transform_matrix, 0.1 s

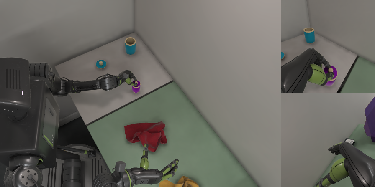R 511 -177 1245, 52 79 -33, 83 -56 -5, 96, tips 15 -12 123, 21 106 124, 4 106 125, -13 107 122, -28 104 102. L 468 359 893, 64 -9 -77, -13 -99 0, 4, tips 17 -34 124, 16 -59 126, 7 -45 62, -10 -43 56, -22 -41 51. Base. Camera 397 -431 2118, 7 50 -86, 100 -10 2
right matrix: 0.226 0.826 0.517 0.511 0.244 -0.562 0.791 -0.177 0.943 -0.052 -0.328 1.245; gripper: 0.096; thumb: 0.015 -0.012 0.123; index: 0.021 0.106 0.124; middle: 0.004 0.106 0.125; ring: -0.013 0.107 0.122; little: -0.028 0.104 0.102
left matrix: 0.759 -0.133 0.637 0.468 -0.101 -0.991 -0.087 0.359 0.643 0.002 -0.766 0.893; gripper: 0.004; thumb: 0.017 -0.034 0.124; index: 0.016 -0.059 0.126; middle: 0.007 -0.045 0.062; ring: -0.010 -0.043 0.056; little: -0.022 -0.041 0.051
base: 0.000 0.000 0.000

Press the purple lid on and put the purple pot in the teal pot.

right matrix: 0.225 0.826 0.517 0.510 0.242 -0.562 0.791 -0.177 0.944 -0.053 -0.327 1.245
left matrix: 0.758 -0.134 0.638 0.468 -0.101 -0.991 -0.087 0.359 0.644 0.002 -0.765 0.915; gripper: 0.000; thumb: 0.017 -0.041 0.122; index: 0.017 -0.051 0.123; ring: -0.011 -0.043 0.056; little: -0.021 -0.041 0.051
